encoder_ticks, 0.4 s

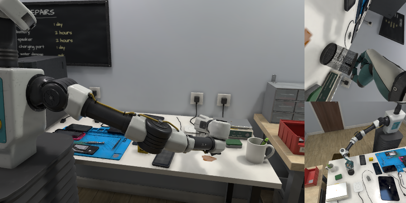R joints 6 68 42 -22 62 -1, 473 -688 106, 88 -32 -34, 34 94 0, 0, tips 17 34 107, 19 54 108, 7 45 62, -10 43 56, -22 42 50. Torso joints 227. Camera -560 -607 543, 94 18 -29, 19 -98 1
2114,2818,2527,1797,2752,2042,0,17,34,107,19,54,108,7,45,62,-10,43,56,-22,42,50,227

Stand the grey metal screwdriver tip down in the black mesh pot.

2113,2818,2527,1798,2752,2042,9,17,29,107,18,65,108,7,44,68,-10,41,62,-22,41,55,227
